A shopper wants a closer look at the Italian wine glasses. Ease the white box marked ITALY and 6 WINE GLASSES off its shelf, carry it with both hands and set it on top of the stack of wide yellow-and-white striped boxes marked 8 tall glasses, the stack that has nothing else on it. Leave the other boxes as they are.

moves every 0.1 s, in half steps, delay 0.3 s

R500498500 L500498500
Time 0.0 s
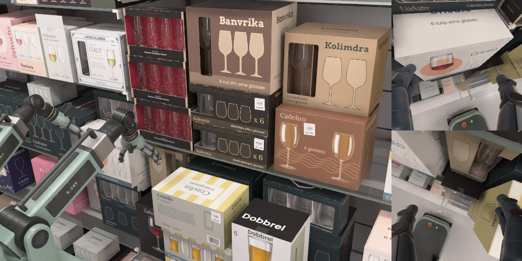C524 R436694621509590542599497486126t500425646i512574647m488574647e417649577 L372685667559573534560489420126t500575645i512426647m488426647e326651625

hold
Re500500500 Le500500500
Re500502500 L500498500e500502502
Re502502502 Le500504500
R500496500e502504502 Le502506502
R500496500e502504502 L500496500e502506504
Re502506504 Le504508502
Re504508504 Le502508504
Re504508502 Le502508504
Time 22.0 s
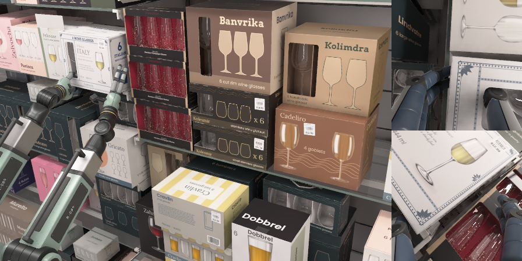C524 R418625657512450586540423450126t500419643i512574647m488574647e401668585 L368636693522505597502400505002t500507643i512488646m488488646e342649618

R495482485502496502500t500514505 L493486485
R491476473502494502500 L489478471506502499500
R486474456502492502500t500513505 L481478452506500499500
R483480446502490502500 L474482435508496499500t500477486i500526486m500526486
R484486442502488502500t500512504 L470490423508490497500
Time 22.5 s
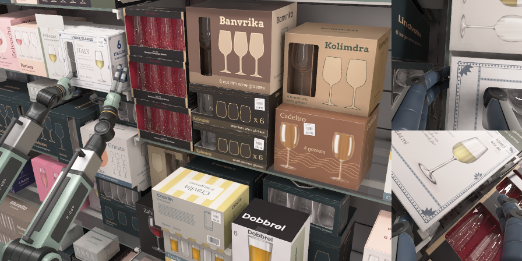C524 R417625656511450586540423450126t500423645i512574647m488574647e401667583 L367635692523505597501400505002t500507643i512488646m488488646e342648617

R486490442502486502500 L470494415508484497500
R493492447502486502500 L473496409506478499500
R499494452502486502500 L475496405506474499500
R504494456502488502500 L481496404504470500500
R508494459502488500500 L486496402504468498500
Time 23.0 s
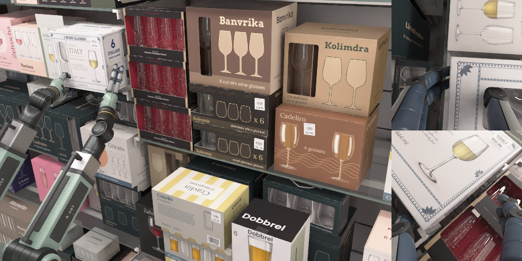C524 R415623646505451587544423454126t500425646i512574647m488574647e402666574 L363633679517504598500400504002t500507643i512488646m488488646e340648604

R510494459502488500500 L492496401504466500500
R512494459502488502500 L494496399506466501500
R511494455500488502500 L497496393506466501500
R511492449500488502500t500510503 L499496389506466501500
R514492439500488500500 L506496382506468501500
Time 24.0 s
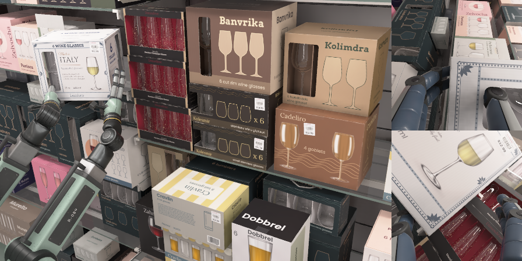C524 R419622627490452587551422463126t500425645i512574647m488574647e412666557 L360633638476504597499400503002t500507643i512488646m488488646e358649572

R586504386504494500500 L586504388506502503500
R596506389504496500500 L595508399506508503500
R601506394506496501500 L603510412506512503500
R607508398 L608512420504514500500
R610510401t500510504 L611512431504518500500
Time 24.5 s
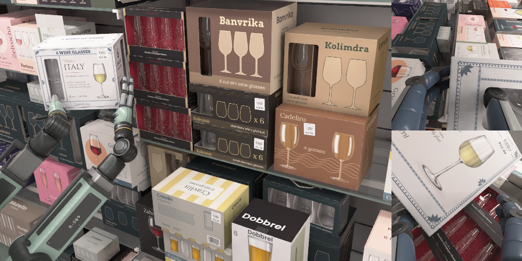C524 R431623605484452586552422466126t500425645i512574647m488574647e425667541 L372634614471504596498400503002t500507643i512488646m488488646e372648554

R612512403506500501500 L615514435504520500500
R614512405 L618514442504522502500
R616512409 L620514446504524502500
R617512411506500503500 L622516450504524502500
R617514411 L624516450504526502500
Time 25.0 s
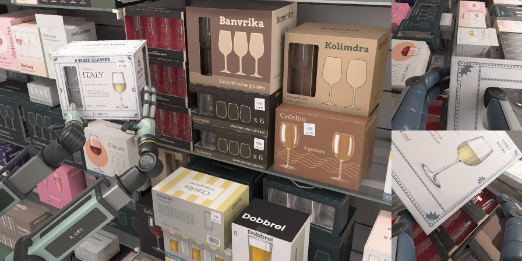C524 R453626585483451585552422465126t500425646i512574647m488574647e444669527 L393637599481503598498400503002t500507643i512488646m488488646e386649541

R617516413 L625518452506526503500
R617516413504500502500 L627518454506526501500
R615514415t500509503 L627518458506526501500
R613514419504500500500 L625518460506526501500
R604514426 L616516463506526503500
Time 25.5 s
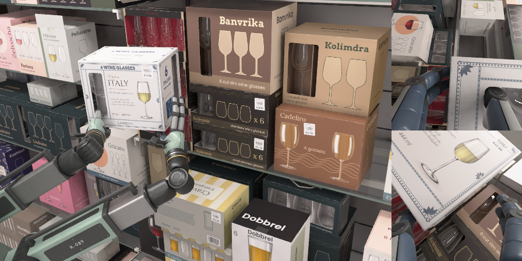C524 R476630567483449584552422464126t500425646i512574647m488574647e466671513 L419640589498503600500400503002t500507643i512488646m488488646e400651532

R595512433506500503500 L608514467506524501500t500479488i500527485m500527485
R582510444 L593512473506520501500
R569508453 L581510478504518500500
R556506463 L564508482504514500500
R543504472 L550504487504512500500
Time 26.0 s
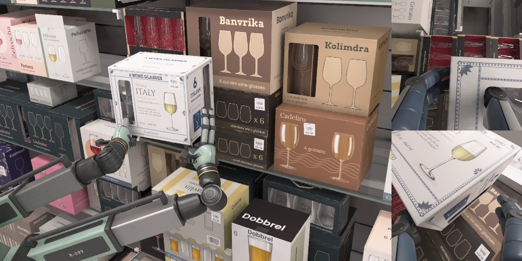C524 R496634553482449584551422463126t500424645i512574647m488574647e482673503 L441644582513503599501400503002t500507643i512488646m488488646e411654527

R526498482 L531502491
R513496491t500511504
L504498500506502499500
L498496502
hold
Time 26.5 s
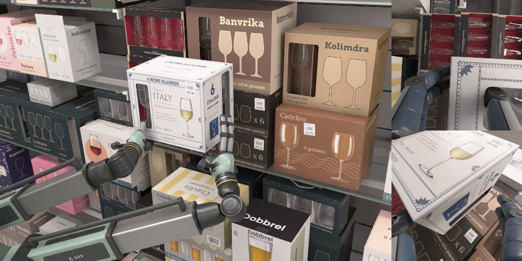C524 R507636545482448583551423462126t500424645i512574647m488574647e493675497 L454646578522503597501400503002t500508643i512488646m488489645e418655525

hold
hold
Rt500512504
L494494501
L494492503
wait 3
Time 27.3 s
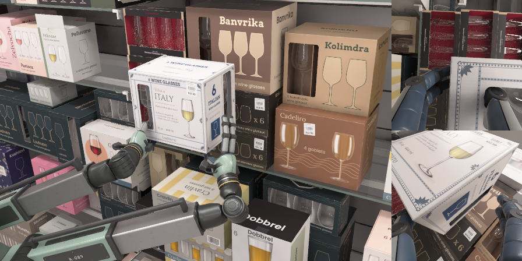C524 R508636545483448583551423462126t500424645i512574647m488574647e494675496 L455646578523502597501400502002t500508643i512488646m488489645e419655524

Rt500512504
R498498502 L494500501
R498506502 L494508501
R498518502 L496518502t500479489i500527485
L496516502
hold
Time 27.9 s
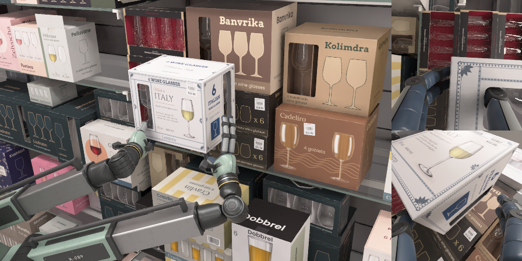C524 R508636545483447583552423462126t500424645i512574647m488574647e494676496 L455647578523502597501400502002t500508643i512488646m488489645e418655525

hold
hold
L496496502504500498500
hold
Rt500513505
hold
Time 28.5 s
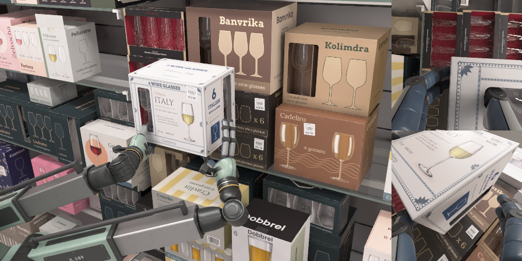C524 R508639545483447583552423462126t500424645i512574647m488574647e494678496 L455649578523502597501400502002t500508643i512489646m488489646e418658525

hold
hold
Rt500512504
hold
hold
Rt500511504
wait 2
R489508505500500500500 L491508507504502500500
R483520508502500500500t500511504 L486520515504504500500
R475534514502498500500t500511503 L480534524504508500500
R470542517504498500500 L477542532504510500500
R464552520504498500500 L472552535502510500500t500480490i500528484
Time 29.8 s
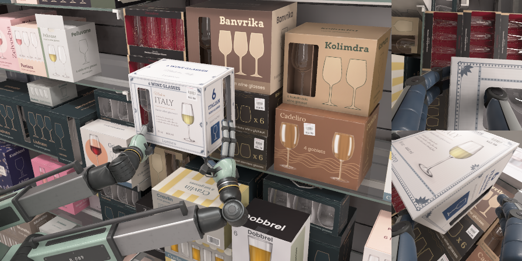C524 R507641545482448583551423462126t500424646i512574647m488574647e493679497 L454650579524503597502400502002t500508643i512489646m488489645e417659525

R462560522506498501500 L470560539502512500500
R457572524506498501500 L466570543502512500500
R455580526506498501500 L463580547502514500500
R451590525506498501500 L463592547502514500500
R451598525506496501500 L463600547502514500500
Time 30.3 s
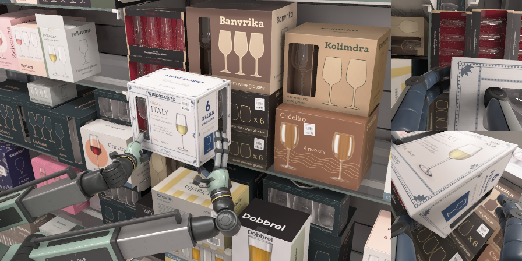C524 R502650548482446582552424461126t500424645i512574647m488574647e489687499 L451660584530503595503400503002t500508643i512489645m488489645e411666530

R453604525t500512505 L465606545502514500500
R457606524504496500500 L466606543500512500500
R462602520504498500500t500513505 L470602537502510500500
R468596517504498500500 L475596530502508498500
R475588514 L480588522502506498500
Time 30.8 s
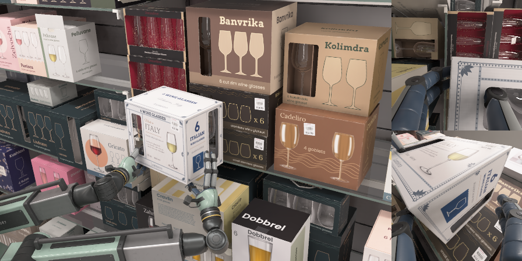C524 R492672553480443580552425460126t500424645i512574647m488574647e479708505 L444681594539505592504400504002t500508643i512489645m488489645e396685541

R481580510 L484580517502506498500
R485570507 L489572513
R490560503 L491562509
R494550501 L493550505
R496540502502500500500 L496540504
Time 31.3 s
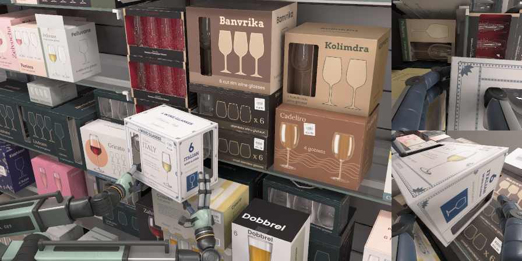C524 R488690556480442579553426459126t500424645i512574647m488574647e475723508 L441699598543506590505400505002t500508643i512489645m488489645e390699546

R498530502 L496528502
R498520502 L496520502m500528484
hold
hold
hold
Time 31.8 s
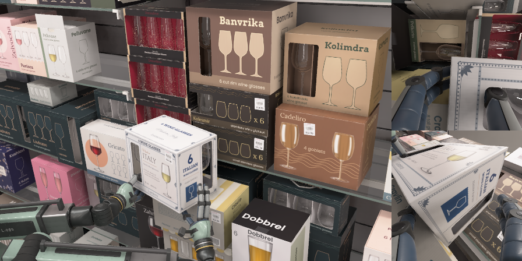C524 R487699556479441578552426458126t500426646i512574647m488574647e475731508 L441708599543506590505400505002t500508644i512489645m488489645e389706546

Rt500508502
Rt500507502
Rt500506502
R498498500t500505501 L498498502498500500500t500484493i500521489m500521489
R498500500t500504501 Lt500495498i500508497m500507497
R498502498t500503501 L498498502498500500500t500501500i500499500m500499500
R498504498t500502501 L498498502498500502500t500503500i500497500m500497500
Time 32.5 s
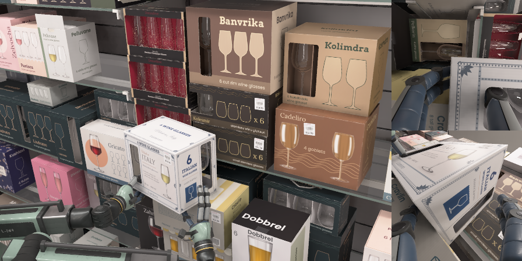C524 R487700556479441578553426458126t500428647i512574647m488574647e475731508 L440708599544506590504400504002t500508644i512489645m488489645e389707546

R498504496 Lt500505500i500495500m500495500
R496504496498500500500t500499500 L496498500496500502500t500520500i500482500m500482500
R499504494498502500500t500497499 L496498500494500501500t500534500i500471500m500471500
R501504488t500495498 L496498498492500503500t500527501i500476501m500476501
R504504482498504500500 L494496495489500505500t500515500i500486500
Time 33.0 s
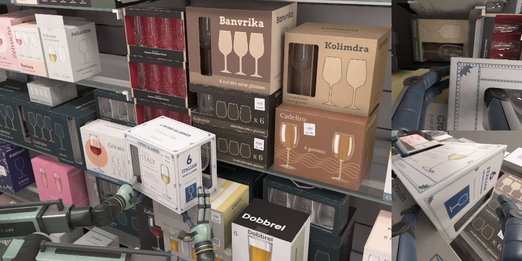C524 R487700555480441578553426458126t500430648i512574647m488574647e475732507 L440708599543508590505400506011t500513644i512485646m488485646e389706546

R511502473496504500500 L493496493487500507500
R513500467496506500500 L491496491483500508500t500501500
R518498462496506502500 L489496489481500508500
R518496462496506502500 L487496487479500510500
R518492462494506501500 L489496485479500510500
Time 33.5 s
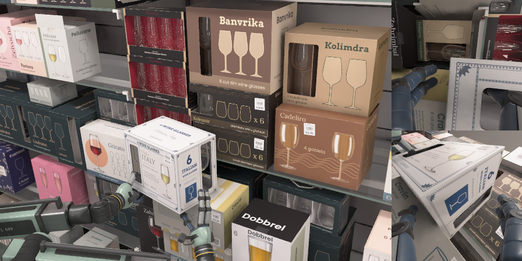C524 R488702552481443580552425458126t500425646i512574647m488574647e475733503 L439708598543515589508401513065t500542645i512460646m488459647e388702546

R518484466494506499500 L490494483479500510500
R515476469494508499500 L494494481479500510500
R513468475496508500500 L494494481479500510500
R506462484496508502500 L498496480479500510500
R501458494496506502500 L498496480479500510500
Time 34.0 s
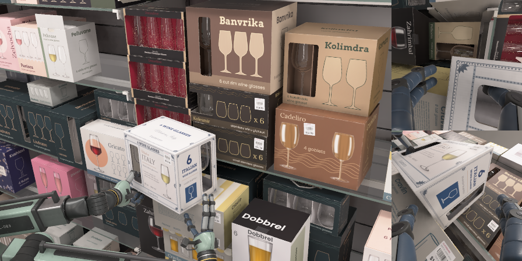C524 R492701545485445582551424459126t500425646i512574647m488574647e476731497 L438708595542528586514404525066t500542645i512459646m488459647e388696545

R496456500496506502500 L500496478477500510500
R496452504496506500500 L503494474477500510500
R493448507494508499500 L505496472477498510500
R493448511494508499500 L507496469479500510500
R486460517 L511498471483500506500
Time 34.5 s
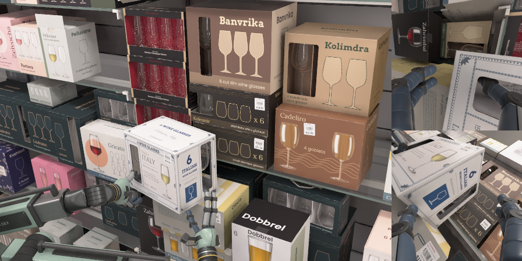C524 R494694541489448584549423459126t500425646i512574647m488574647e475724493 L437708590539543581520410538066t500542645i512459646m488459647e389688544

R482476520 L515500475
R480488520 L516500481496500502500
R484494519 L513500487
R494494518502500502500 L517500490
R506494517 L523500488
